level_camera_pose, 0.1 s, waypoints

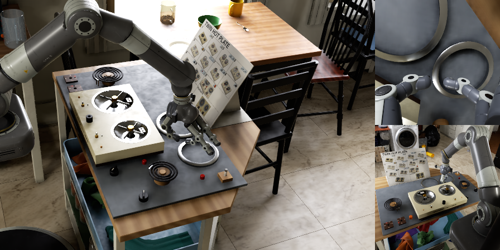R 74 1150 1450, 9 99 -5, 89 -10 -45, 22, tips 0 -24 158, 30 125 157, 0 21 160, -30 124 157. Base. Camera 2050, 5 59 80, 100 -8 0
R519788612509599495589490455022t500500500i500500500m500500500r500500500 B500500500

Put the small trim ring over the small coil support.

R519790612509600495588490454021
